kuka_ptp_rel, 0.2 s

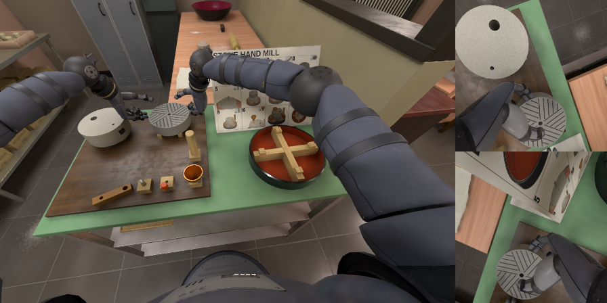R joints 94 2 -101 52 -83 61 -25, 699 90 126, 35 77 -53, 1 -57 -82, 69, tips 15 5 124, 24 89 125, 6 88 125, -10 41 66, -22 39 60. L joints 88 43 -89 68 -84 68 -51, 698 242 124, 36 -76 -53, 0 -57 82, 67, tips 15 -6 124, 23 -88 126, 6 -88 125, -10 -40 67, -21 -39 60. Torso joints 622. Base. Head -7 52. Camera 125 -9 527, 62 -7 -78, -12 -99 0

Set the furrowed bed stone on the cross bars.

R: PTP_REL {A1 -2.58, A2 -0.53, A3 -0.92, A4 -0.94, A5 -1.20, A6 -2.31, A7 -0.20}
R: GRIP(68.3)
L: PTP_REL {A1 -2.64, A2 -0.07, A3 -0.32, A4 -0.34, A5 -0.72, A6 -2.68, A7 -0.64}
L: GRIP(67.8)
